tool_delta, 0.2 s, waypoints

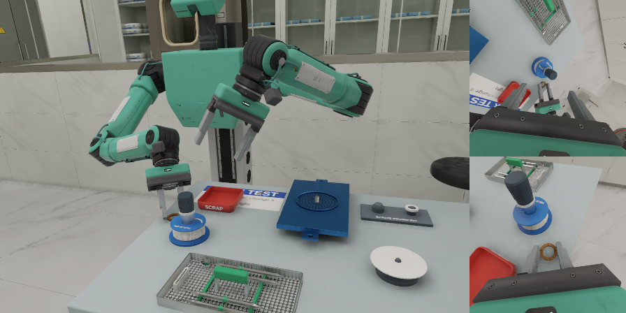R -173 403 749, 18 72 -67, -97 0 -26, 35. L -43 218 684, -49 86 -10, -83 -50 -26, 86. Base. Camera 419, -2 33 94, 100 5 0

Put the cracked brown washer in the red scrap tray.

R515500484500500500493 L500500500 B500500500
